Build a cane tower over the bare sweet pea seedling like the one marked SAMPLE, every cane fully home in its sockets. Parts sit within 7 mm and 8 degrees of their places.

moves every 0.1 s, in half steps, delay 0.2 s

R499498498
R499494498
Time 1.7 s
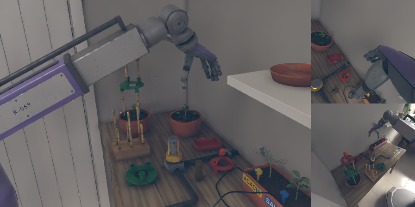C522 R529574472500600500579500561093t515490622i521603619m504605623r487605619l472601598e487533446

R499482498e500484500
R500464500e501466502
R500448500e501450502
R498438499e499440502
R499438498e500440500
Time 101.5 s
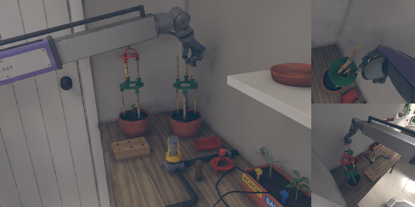C522 R531581546493600500567505574000t528566594i521592622m505533599r492527580l482528572e495534513

Rt501500500
hold
hold
Rt501501500
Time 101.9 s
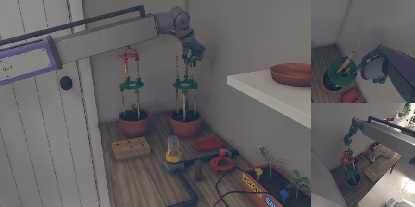C522 R531581546493600500567505574000t530565595i521592622m505533600r492527580l482528572e495534513

hold
hold
hold
hold
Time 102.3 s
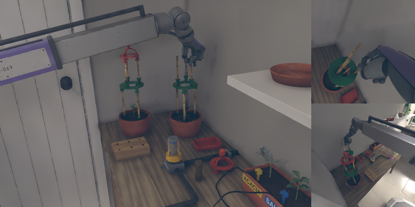C522 R531581546493600500567505574000t531566595i521592622m505533600r492527580l482528572e495534513

R501464498t507500498
R501432496t508500498
R501408496
R499414496
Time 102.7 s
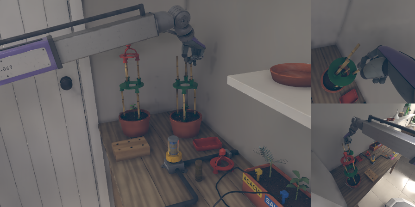C522 R531574545493600500567505574000t537566593i521592622m505533600r492527580l482528572e495529513

R499442498
R499472498
hold
hold
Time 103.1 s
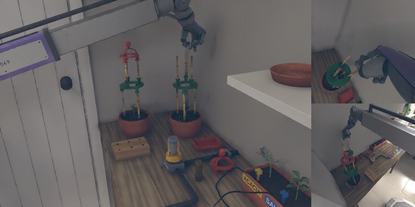C522 R531565545493600500567505574000t538566593i521592622m505533600r492527580l482528572e496519513

hold
hold
hold
hold
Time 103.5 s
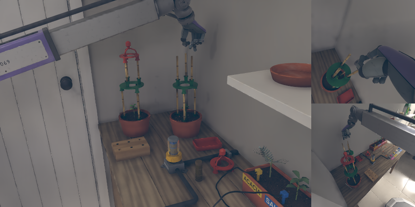C522 R531565545493600500567505574000t539566593i521592622m505533600r492527580l482528572e496519513

hold
R505484481500506500500t485460527i503497500m502538522r499505497l500504499
R511478457501512498500t476451529i503493501m502539523
R518504432501514498500t477459524i502490501
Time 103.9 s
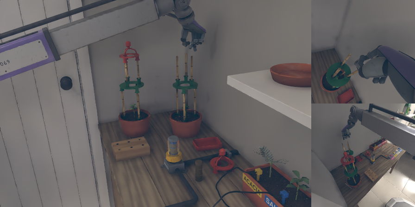C522 R532563544493600501569505572003t535551608i522590622m505549613r492529579l482530571e496519513

R521550419499514498500i500489500r500501499
R523582413499512498500t495495501i500489500
R524586411499512498500i500491500
R524586411499512498500t500502499i500496500
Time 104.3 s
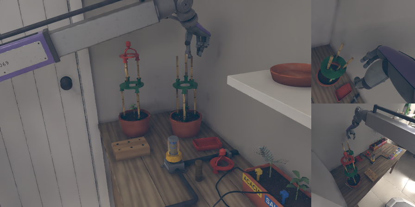C522 R536573529494600501575504566039t515520623i524577623m507572623r491531578l482532570e497524502

R524586411499512498500t500500499i500497500
R523586413499512496500
R521586412499512496500t500505499i500496500m500497499r500500498l500500499
R524586411499512498500t500501500i500499500m499500500r500500499l500500501
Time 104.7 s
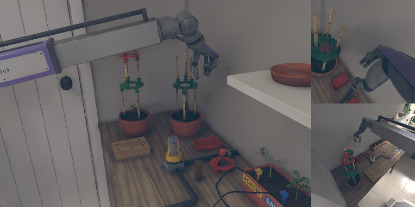C522 R540587515496600501579503561037t515521622i524574623m507572623r491531579l482532570e498539489

R524586411499512498500t500503500i500498500m500499500l501500500
R523586413499512498500t500499501i500501500m500502500l501500501
R523586413499512496500
R523586413499512496500
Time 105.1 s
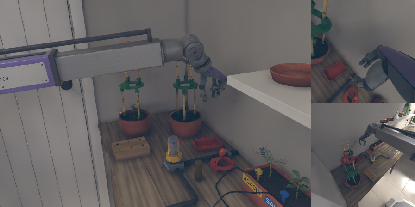C522 R545604498497600501584502555033t515523622i524572623m506571623r491531578l482532570e500554476

R523584413499512498500
R520576423499510498500
R517564434499508498500
R509540459
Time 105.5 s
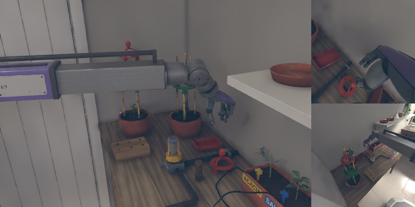C522 R550620483499600501588501548035t515523622i524573623m506573623r491532578l482532570e503568464

R503516480
R499500498500502500500
R498496499
hold
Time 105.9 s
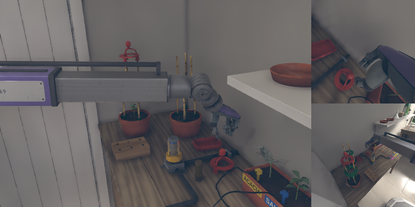C522 R552625477499600501589500546035t515522622i524573623m506573623r491532578l482532570e504573460

hold
hold
hold
R498496501
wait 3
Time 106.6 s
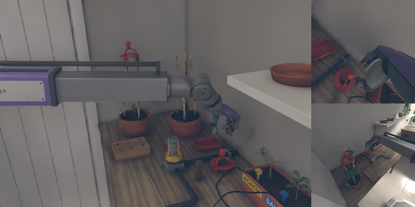C522 R551625478499600501589500546035t515522622i524573623m506573623r491532578l482532570e504573460

R498530499
R498560499499498498500
R498580501
R498576501
R498560499
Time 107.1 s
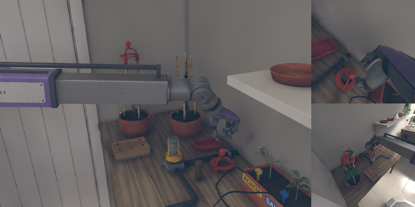C522 R552632478500600500589500546035t515523622i524573623m506573623r491532578l482532570e504581460

R498544499
R498524499
hold
hold
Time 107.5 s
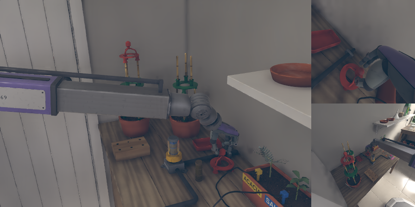C522 R551643478500600500588500547035t515523622i524573623m506573623r491532578l482532570e504589460

hold
Rt500503500i500498500m500499500
Rt500506500i500494500m500495500
Rt500506500i500491500m500492500
Rt500505500i500494500m500490500
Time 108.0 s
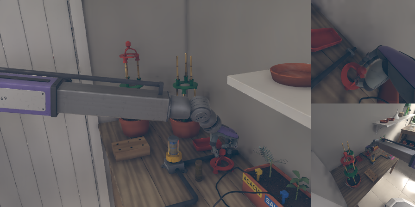C522 R551644478500600500588500547031t515525622i524571623m506572623r491532578l482532570e504589460

Rt500505500i500494500m500496501
Rt500504500m500496500
Rt500502499m500499499
Rt501508497i499495499m500495498r500499497l501500498
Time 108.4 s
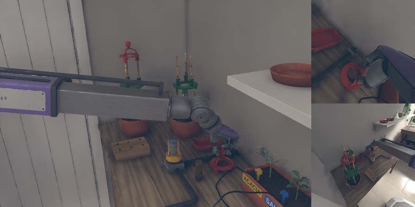C522 R551644478500600500588500547018t515530622i524563623m507564623r491532578l482532570e504589460

Rt502515494i499492498m499493497r500499496l501499496
Rt502517494i499491498m499492497l502499496
R498492499t501517494i499490498m499491497r500499496l502499496
R498462499500502500500r500499496l502500496
